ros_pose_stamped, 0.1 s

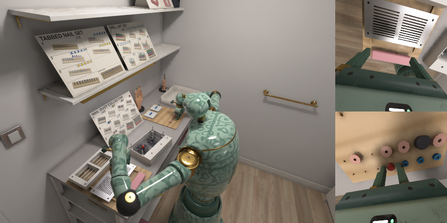R 403 -472 29, 0 0 -100, 0 -100 0, 29. L 434 324 154, 0 1 -100, -1 -100 -1, 110. Base. Camera -11 819 971, 32 -78 -55, -91 -42 7
right_pose: {position: {x: 0.4027, y: -0.4724, z: 0.0292}, orientation: {x: -1.000, y: 0.000, z: 0.001, w: 0.001}}
right_gripper: {position: 0.0289}
left_pose: {position: {x: 0.4338, y: 0.3236, z: 0.1542}, orientation: {x: -1.000, y: 0.005, z: -0.002, w: 0.004}}
left_gripper: {position: 0.1100}
base: {forward: 0.0000, left: 0.0000, turn_left: 0.000}

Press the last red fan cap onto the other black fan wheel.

right_pose: {position: {x: 0.4030, y: -0.4725, z: 0.0227}, orientation: {x: -1.000, y: 0.000, z: 0.000, w: 0.001}}
left_pose: {position: {x: 0.4339, y: 0.3236, z: 0.1541}, orientation: {x: -1.000, y: 0.005, z: -0.002, w: 0.004}}
